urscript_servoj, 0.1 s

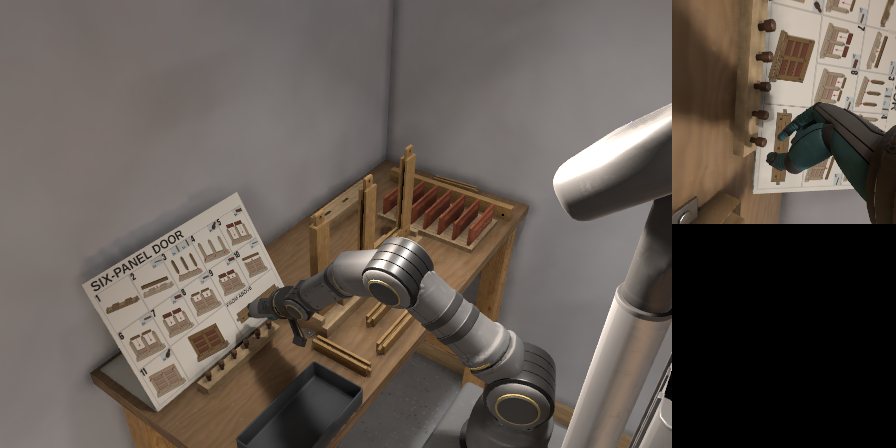R joints -17 45 -21 97 1 -11 -36, 638 -41 62, 32 -56 -77, 87 50 0, 12, tips 12 22 104, 13 57 105, 6 37 62. Torso joints 590. Base. Camera -64 662 979, 48 -67 -56, -81 -58 0
servoj([-0.2972, 0.7911, -0.3697, 1.6843, 0.0243, -0.1839, -0.6350])
rq_move(216)
set_thumb([0.012, 0.022, 0.104])
set_index([0.013, 0.057, 0.105])
set_middle([0.006, 0.037, 0.062])
set_torso([0.590])
set_base([0.000, 0.000, 0.0000])

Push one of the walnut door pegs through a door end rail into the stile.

servoj([-0.2945, 0.7998, -0.3672, 1.6809, 0.0245, -0.1901, -0.6336])
rq_move(219)
set_thumb([0.012, 0.023, 0.104])
set_middle([0.006, 0.037, 0.063])
set_base([0.000, 0.000, -0.0001])
